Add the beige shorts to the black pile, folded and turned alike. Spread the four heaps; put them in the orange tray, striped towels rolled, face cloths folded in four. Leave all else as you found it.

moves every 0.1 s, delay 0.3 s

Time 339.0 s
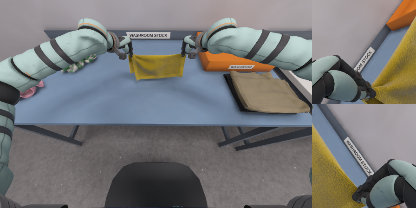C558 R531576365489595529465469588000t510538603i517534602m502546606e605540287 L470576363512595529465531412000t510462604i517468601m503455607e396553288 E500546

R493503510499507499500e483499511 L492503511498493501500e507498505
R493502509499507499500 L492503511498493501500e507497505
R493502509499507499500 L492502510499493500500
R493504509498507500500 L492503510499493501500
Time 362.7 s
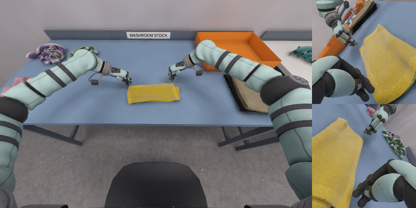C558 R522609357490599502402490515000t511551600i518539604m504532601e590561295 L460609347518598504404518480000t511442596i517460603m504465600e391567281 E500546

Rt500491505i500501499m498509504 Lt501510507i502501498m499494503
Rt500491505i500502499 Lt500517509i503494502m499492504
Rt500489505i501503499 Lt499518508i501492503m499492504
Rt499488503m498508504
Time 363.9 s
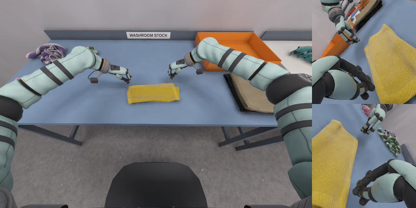C559 R522605356489599502403489520000t512547602i520541603m503536601e592558294 L461605347517598505405518474000t513451600i520459602m503461603e390565281 E500546

R500499499500499499500t497487503i501505501m499510503 L500498498499493501500t496514505i502494502m499492502
R499500500500498498500t497477504i502513502m498517503 L500498496498487502500t496519504i502488502m499485502
R498500500500497498500t497476503i501520501m498519502 L500498496498485503500t495528504i502484501m499482501
R498500499500497498500t497475503i501517501m499516502 L500498496499485503500t496523503i501486501
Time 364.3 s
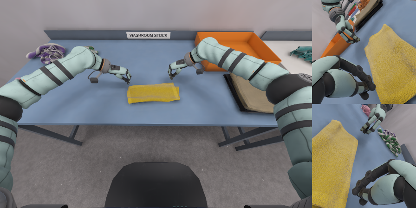C559 R522605356490599502403489520000t512546602i521541604m503536602e592558294 L460605347517598505406517472000t513451601i521458603m503461603e390565281 E500546

R499500499500497499500t499487500i499510500m500510501 L501498496499485502500t499517501i500492500m501491501e496488499
R499500499500497499500t501494500i499503500m501505501 L501499496499486502500i499497501
R499500499500497499500i498500500 L501498496499486502500t502504499i498499500
R499501499500497498500t502500500i498499500m501501500 L500498496498485502500
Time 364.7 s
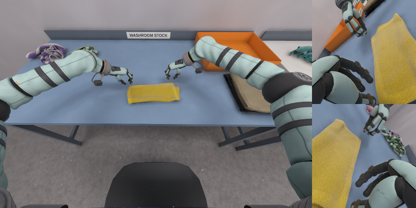C558 R521606357492600501402492516023t509522605i522559605m501556604e590558295 L460605346511599505414513451019t509475606i523443604m502444604e387560279 E500546

R498500499500497498500i498499500m501500500 L500498495498485502500t502500499i498500500
R498500500500497498500i498499500 L500498496499485502500i498500500
R499500500500497499500 L500498496498485502500i498500500
R499500499500497499500t501501499 L501499496498485502500t501500500i498500500
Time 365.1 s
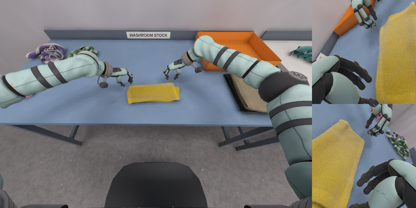C559 R520607357494600501401494511029t511518605i520560605m502559605e588558296 L460605345507600505427509432026t510480605i521441605m503441605e385555278 E500546

R499501499500498499500 L501501497499485502500
R500502499500498499500t502501499i499499500 L501503498499484501500t501500500i498500501
R500502498500498499500 L501504498499484500500
R500501498500498499500t501500500 L500504499499485500500t501500500
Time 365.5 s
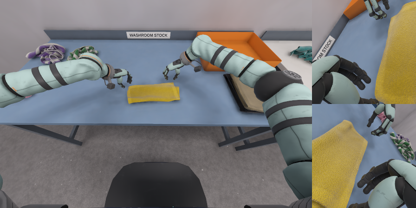C559 R520608357496600500400496507028t511519605i519559605m503559605e585558297 L460605343503600504444505417026t511480605i519441605m503441605e386554279 E500546

R500501499 L500504499499485501500
R499502499500499499500 L501504498499484501500
R500502499500498499500 L501504498498484500500
R500502499501498499500 L501504498498484500500
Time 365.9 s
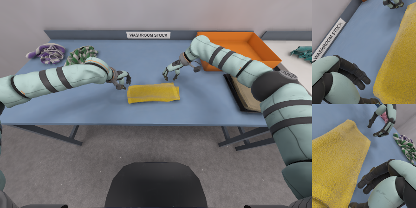C559 R520609357498600500400498504027t513520604i518559605m503559605e583559298 L460608343502600503466503406026t512480605i517441606m503441605e387556280 E500546

R499502498501498499500 L501504498499484501500
R500502498500498499500 L500504499499486501500
R500504499 L500506499499492501500
R500507499 L501508498
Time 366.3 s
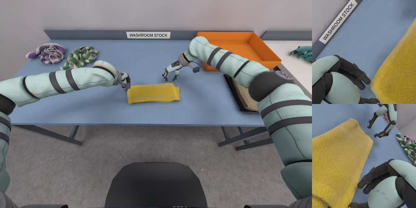C559 R519611357499600500400499501027t513520604i518558605m503559605e582560298 L460610343501600501490501400026t513480605i517441606m503441605e391557283 E500546

R500508498 L501508498
R500507498 L500507499
R501505499 L500505499
R501504499 L500504499
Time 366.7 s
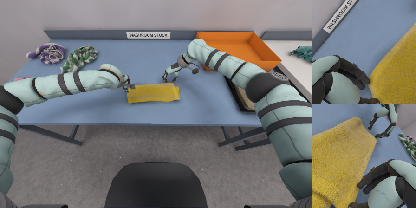C559 R519614357500600500400500500027t513520604i518558605m503559605e580561298 L460614343500600499500499400026t513480605i517441606m503441605e393559285 E500546

R500504498 L500504499
R500503498t500503500i500499500 L500503499
Rt500507499i500496500m501498500e496499501 L500502499
Rt501510498i500494499m501497499
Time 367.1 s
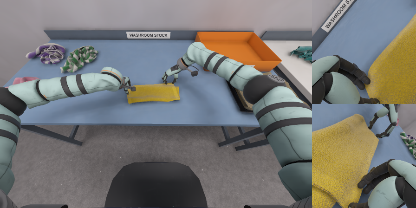C559 R519617357500600500400500500027t513520604i518558605m503559605e580563298 L460617343500600500500500400026t513480605i517441606m503441605e394561285 E500546

hold
Rt501504499m500498500 Li501501500
Rt500499501i500499500
Rt500497501m500500501
